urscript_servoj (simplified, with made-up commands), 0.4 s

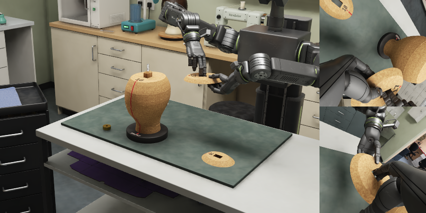R joints 124 42 -108 98 113 -53 4, 537 -89 1110, 2 3 -100, 65 76 4, 81, tips 13 -13 102, 19 89 104, 6 78 108, -8 33 55, -18 33 50. L joints 89 31 -77 74 -51 66 -67, 579 -12 1104, -18 -98 3, -18 6 98, 8, tips 13 -27 105, 17 -49 105, 3 -47 105, -10 -44 102, -23 -45 92. Torso joints 673. Base. Camera 1923 733 1591, -76 -54 -36, -59 81 2
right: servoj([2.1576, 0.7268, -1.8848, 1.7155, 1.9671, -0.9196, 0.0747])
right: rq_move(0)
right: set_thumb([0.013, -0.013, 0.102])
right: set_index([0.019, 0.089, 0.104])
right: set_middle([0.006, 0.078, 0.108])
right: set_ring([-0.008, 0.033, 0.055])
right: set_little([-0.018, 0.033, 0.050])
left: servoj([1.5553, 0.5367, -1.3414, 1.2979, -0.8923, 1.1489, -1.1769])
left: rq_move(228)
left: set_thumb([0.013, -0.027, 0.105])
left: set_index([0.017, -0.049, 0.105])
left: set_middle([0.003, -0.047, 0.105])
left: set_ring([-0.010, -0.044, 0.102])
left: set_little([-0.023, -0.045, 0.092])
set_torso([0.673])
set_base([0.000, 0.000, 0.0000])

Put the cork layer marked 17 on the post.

right: servoj([2.1678, 0.7306, -1.8938, 1.7301, 1.9506, -0.9158, 0.1095])
right: set_thumb([0.013, -0.011, 0.103])
right: set_index([0.020, 0.090, 0.104])
right: set_middle([0.004, 0.095, 0.103])
right: set_ring([-0.009, 0.033, 0.055])
right: set_little([-0.018, 0.032, 0.050])
left: servoj([1.5548, 0.5389, -1.3408, 1.2974, -0.8917, 1.1499, -1.1777])
left: rq_move(255)
left: set_thumb([0.014, -0.040, 0.100])
left: set_index([0.017, -0.041, 0.102])
left: set_middle([0.003, -0.042, 0.103])
left: set_ring([-0.010, -0.042, 0.102])
left: set_little([-0.023, -0.044, 0.092])
set_base([0.000, 0.000, -0.0001])
